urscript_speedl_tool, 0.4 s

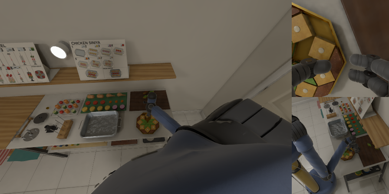R 50 902 510, 0 100 0, 41 0 91, 29, tips 0 -27 159, 15 25 160, -15 25 160. Base. Head -29 52. Camera 949, 0 78 62, 100 0 0

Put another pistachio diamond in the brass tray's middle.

speedl(in_tool([0.114, 0.145, -0.012, -0.01, 0.00, -0.66]), a=5)
rq_move(202)
set_thumb([0.000, 0.000, 0.000])
set_index([0.000, 0.000, 0.000])
set_middle([0.000, 0.000, 0.000])
set_base([0.000, 0.000, 0.000])
set_head([0.00, 0.00])
